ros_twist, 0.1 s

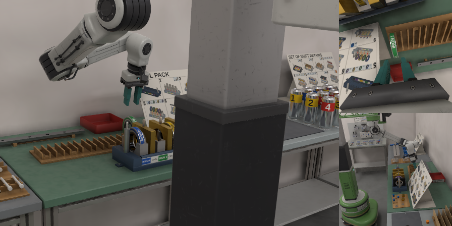R 744 -285 171, 24 -1 -97, 4 100 0, 32. Base. Camera -713 606 584, 78 -57 -26, -58 -81 5

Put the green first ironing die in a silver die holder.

twist: {linear: {x: 0.002, y: 0.000, z: -0.011}, angular: {x: 0.00, y: 0.00, z: 0.00}}
gripper: {position: 0.032}
cmd_vel: {linear: {x: 0.000, y: 0.000}, angular: {z: 0.00}}
